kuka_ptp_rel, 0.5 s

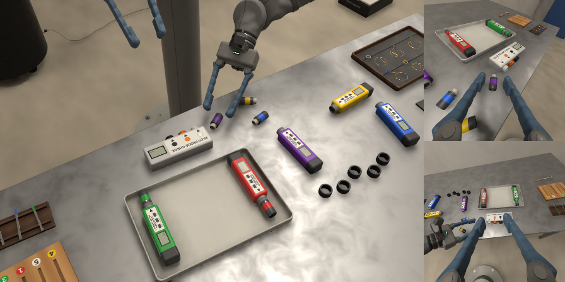R joints 76 46 -74 132 70 -87 -95, 547 -78 1059, 69 34 -64, 44 -90 0, 44. L joints 73 44 -110 116 14 -51 -79, 571 76 845, 71 -42 -56, -51 -86 0, 45. Camera 1248 -18 1566, -62 7 -78, 11 99 0

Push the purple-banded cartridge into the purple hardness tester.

L: PTP_REL {A1 -1.60, A2 -0.93, A3 0.20, A4 -2.08, A5 -1.92, A6 0.95, A7 0.51}
